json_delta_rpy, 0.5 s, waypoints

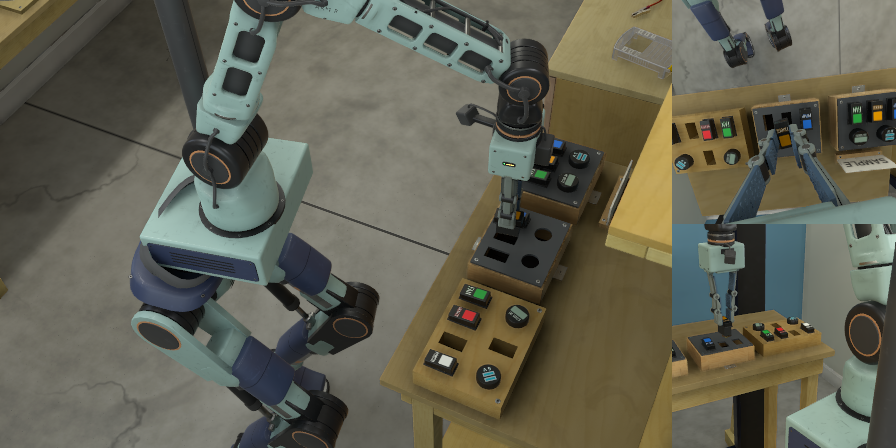R 478 41 124, 0 0 -100, 7 100 0, 21. Camera 549 -845 1165, -25 59 -77, 96 28 -9

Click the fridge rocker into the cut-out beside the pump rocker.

{"arm": {"position": {"x": -1.3, "y": 8.6, "z": -12.1}, "rotation": {"roll": 0.5, "pitch": -0.2, "yaw": -8.1}, "grip": 0.00}}
